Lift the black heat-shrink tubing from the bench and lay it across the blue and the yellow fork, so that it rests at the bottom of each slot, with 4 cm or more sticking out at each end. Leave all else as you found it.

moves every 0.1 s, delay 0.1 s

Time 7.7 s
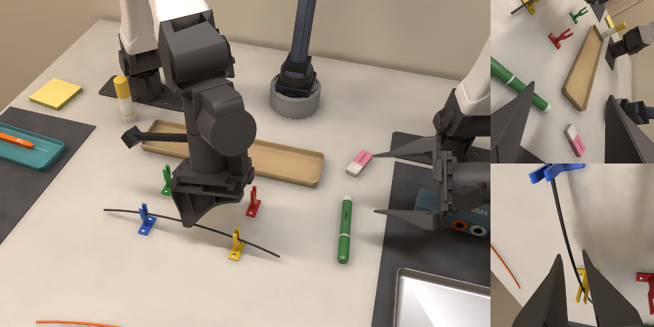C546 R480639355505594466532531590022 L547622360411535528499436577075

R501500501
R500491501
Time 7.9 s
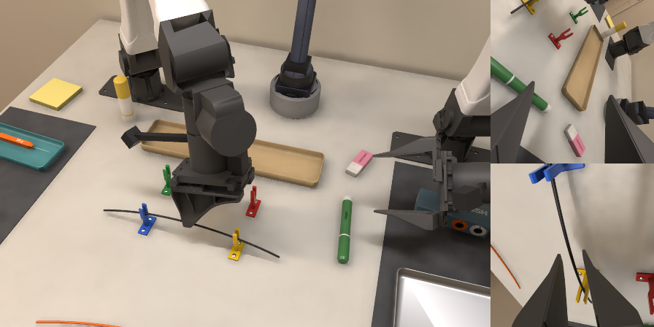C546 R480639355505594466532531590022 L547622360411535528499436577075

R498480502500500500528
R494464505
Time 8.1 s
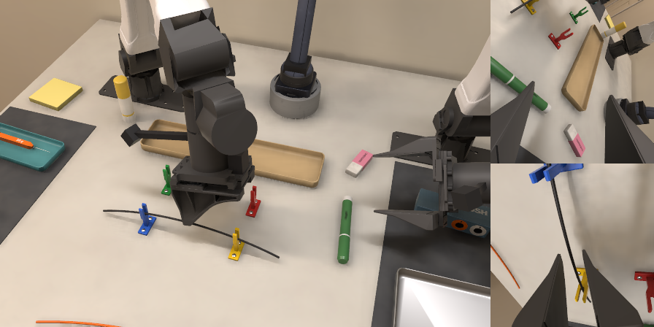C546 R480637355505594467532530590022 L547622360411535528499436577075

R488452509
R482455513
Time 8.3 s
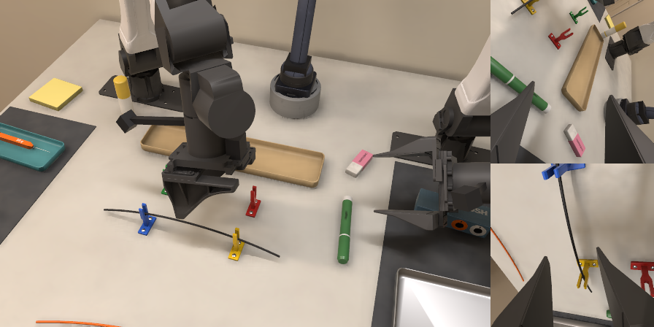C546 R478627357505594466532530590050 L547622360411535528499436577075

R478465516
R484481513
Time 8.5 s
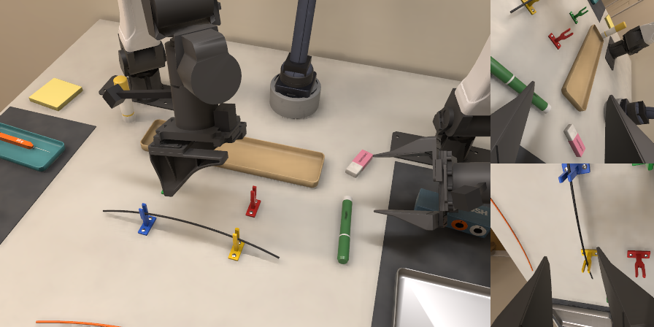C546 R474621359505594466532531590050 L547622360411535528499436577075

R493492506
hold
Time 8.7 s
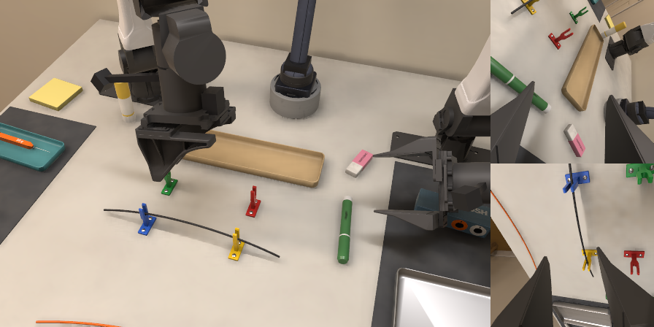C546 R472618361505594466532531590050 L547622360411535528499436577075

hold
hold
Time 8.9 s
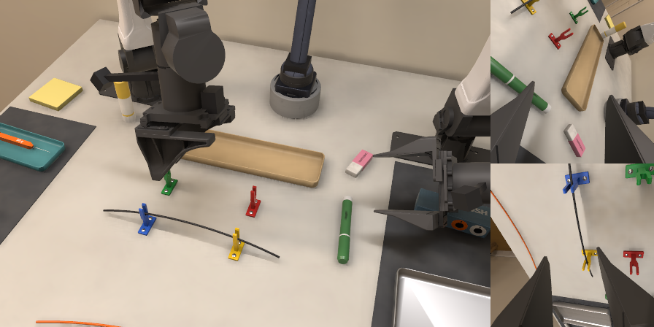C546 R472618361505594466532531590050 L547622360411535528499436577075

hold
hold
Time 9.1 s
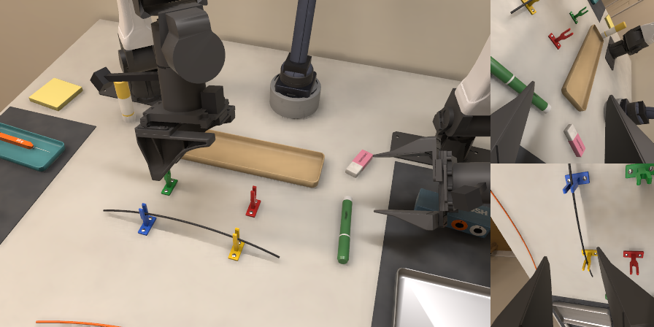C546 R472618361505594466532531590050 L547622360411535528499436577075

hold
hold
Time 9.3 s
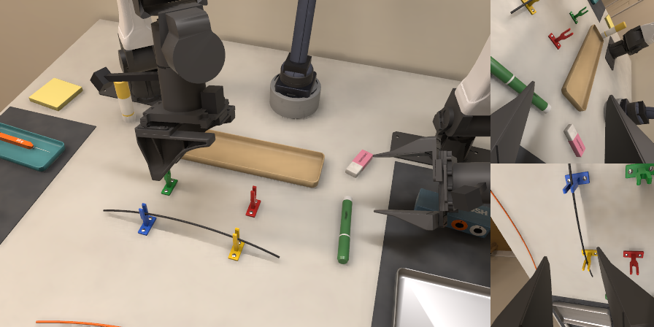C546 R472618361505594466532531590050 L547622360411535528499436577075

hold
hold
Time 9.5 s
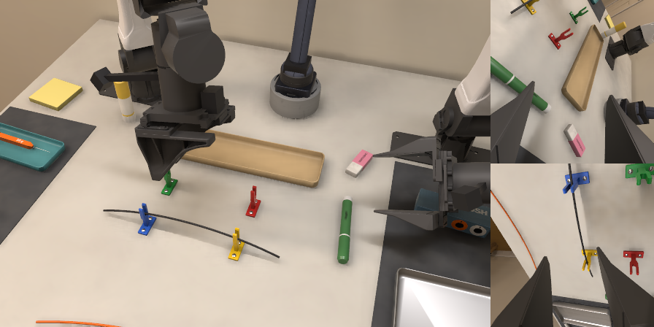C546 R472618361505594466532531590050 L547622360411535528499436577075

done
